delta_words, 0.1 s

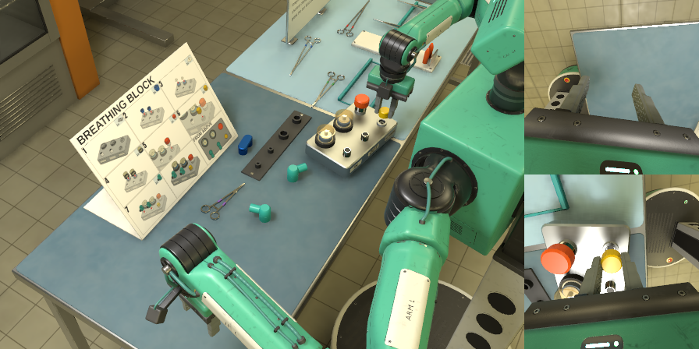R 329 1061 1177, 0 100 1, 85 0 -52, 27. L -115 976 521, 1 100 0, -69 1 72, 62. Base. Camera 1158, 0 75 67, 100 0 0

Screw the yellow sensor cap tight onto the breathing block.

R down 7 away 1 tipaway 0 close 9 L right 0 B500500500
